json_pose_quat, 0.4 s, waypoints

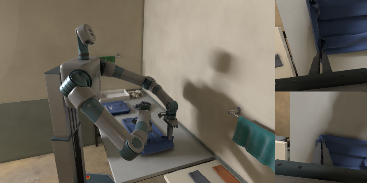R 455 -44 106, 1 -1 -100, -39 92 -1, 4. L 636 36 106, 1 -1 -100, -40 92 -1, 8. Base. Camera 455 -1100 900, -5 93 -36, 100 6 2
{"right": {"position": [0.455, -0.044, 0.106], "rotation": [0.004, -0.198, 0.980, -0.005], "gripper": 0.004}, "left": {"position": [0.636, 0.036, 0.106], "rotation": [0.006, -0.203, 0.979, -0.006], "gripper": 0.008}, "base": [0.000, 0.000, 0.000]}

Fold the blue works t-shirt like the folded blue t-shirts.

{"right": {"position": [0.427, 0.023, 0.174], "rotation": [0.007, -0.198, 0.980, -0.036], "gripper": 0.002}, "left": {"position": [0.605, 0.104, 0.173], "rotation": [0.008, -0.203, 0.979, -0.036], "gripper": 0.007}}
